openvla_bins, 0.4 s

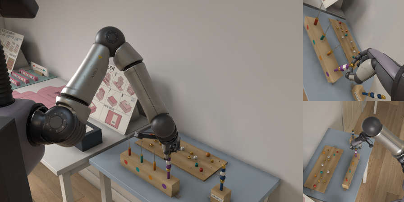R 63 194 1084, 1 91 41, 38 -39 84, 6, tips 14 24 90, 15 49 92, 6 37 59, -8 34 53. Base. Camera 764, -1 -91 -41

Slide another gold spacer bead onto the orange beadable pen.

118 90 157 128 113 121 59 128 124 128 126 136 128 128 128 129 128 128 129 128 128 128
